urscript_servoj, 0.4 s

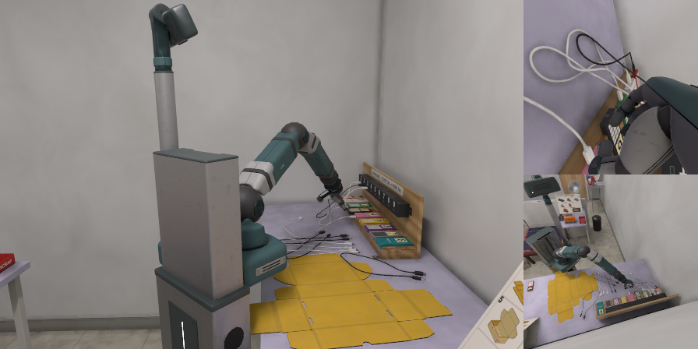R joints -12 55 75 2 -48, 795 144 83, 42 -37 -83, 66 75 0, 12, tips 18 28 106, 17 66 108, 7 44 74. Torso joints 590. Base. Camera -574 -739 580, 68 71 -20, 72 -70 -3
servoj([-0.2140, 0.9524, 1.3011, 0.0432, -0.8394])
rq_move(223)
set_thumb([0.018, 0.028, 0.106])
set_index([0.017, 0.066, 0.108])
set_middle([0.007, 0.044, 0.074])
set_torso([0.590])
set_base([0.000, 0.000, 0.0000])

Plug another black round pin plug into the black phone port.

servoj([-0.2013, 0.9256, 1.3655, 0.0053, -0.8399])
rq_move(232)
set_thumb([0.018, 0.030, 0.106])
set_index([0.018, 0.063, 0.107])
set_base([0.000, 0.000, -0.0005])
